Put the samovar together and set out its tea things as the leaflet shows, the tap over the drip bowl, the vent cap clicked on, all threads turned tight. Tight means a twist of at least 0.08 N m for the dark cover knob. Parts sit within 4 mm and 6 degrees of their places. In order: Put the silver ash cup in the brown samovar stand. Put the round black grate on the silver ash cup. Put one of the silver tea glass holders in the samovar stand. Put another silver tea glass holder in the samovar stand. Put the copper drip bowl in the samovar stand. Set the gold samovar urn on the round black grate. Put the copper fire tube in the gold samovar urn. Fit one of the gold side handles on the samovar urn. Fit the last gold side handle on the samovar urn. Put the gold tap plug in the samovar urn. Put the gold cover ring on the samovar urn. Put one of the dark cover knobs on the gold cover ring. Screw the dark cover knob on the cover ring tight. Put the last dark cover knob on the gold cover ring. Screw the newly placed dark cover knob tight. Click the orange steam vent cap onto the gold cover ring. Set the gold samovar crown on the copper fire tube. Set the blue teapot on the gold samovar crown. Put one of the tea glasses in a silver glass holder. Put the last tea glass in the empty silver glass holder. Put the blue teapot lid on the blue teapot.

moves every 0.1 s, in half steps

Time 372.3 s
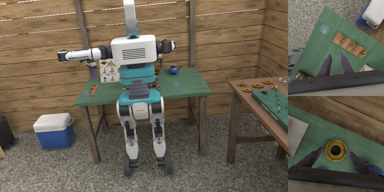C526 R513703822493597525596500527114e550619740 L366679730500600500436500577035e336600662

R496546512
R496536510
R498522506
R500510502
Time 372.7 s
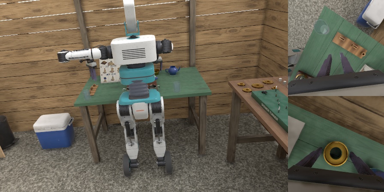C526 R513709824493597525596500527114e543623740 L366679730500600500436500577035e336600662

hold
hold
R500500502500500500472
hold
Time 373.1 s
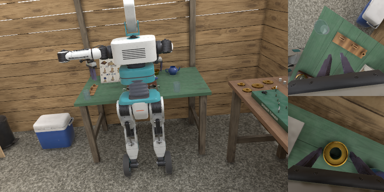C526 R513709824493597525596500527114e543623740 L366679730501600500436500577035e336600662

R498500500
hold
hold
hold
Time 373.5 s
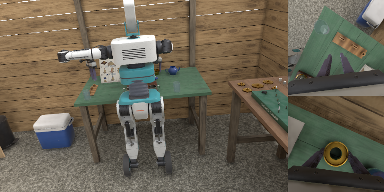C526 R512709824493597525596500527091e542623740 L366679730501600500436500577035e336600662

hold
hold
R500500500500500500493
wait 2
R500486500
R500472498
R498454494
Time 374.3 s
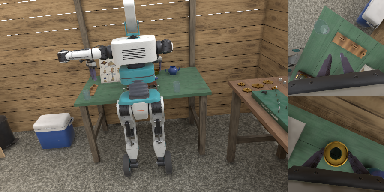C526 R512707824494597525596499527091e544622740 L366679730501600500436500577035e336600662

R496440482
R490420466e562450497
R485406450
R481396442498496502500
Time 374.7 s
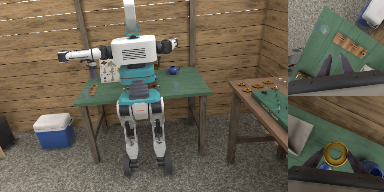C526 R510691817494596526596499527091e557612739 L366679730501600500436500577035e336600662

R479390440498490502500
R477388438498480500500
R475388436498472500500
R471388436498464500500
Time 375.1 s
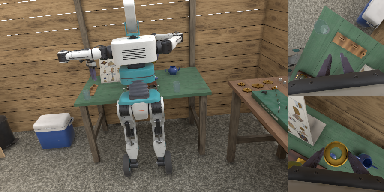C526 R506667804490596524592500540091e568600736 L366679730501600500436500577035e336600662

R469390436498460500500
R467390436498458500500
R465390434498456500500
R461394430498454500500
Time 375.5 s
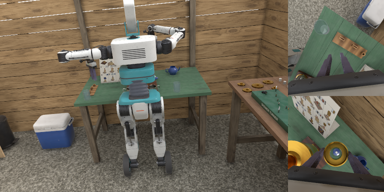C526 R501646792484597521578499562091e571591733 L366679730501600500436500577035e336600662

R459398426498452502500e496456494
R451404423500454502500e492454494
R443414417500456500500
R435436407498460500500
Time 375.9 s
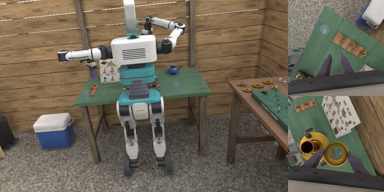C526 R490623773478597513549499587091e569581732 L366679730500600500436500577035e336600662

R433458403498464500500
R437486411500470500500
R445504425500478502500
R461514446498486502500
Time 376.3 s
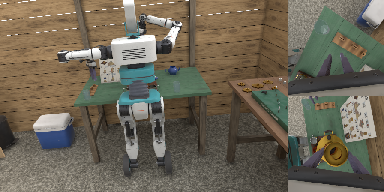C526 R477619753476597508529499596091e563578734 L366679730501600500436500577035e336600662

R478514468498492500500
R488508488
hold
R500498500
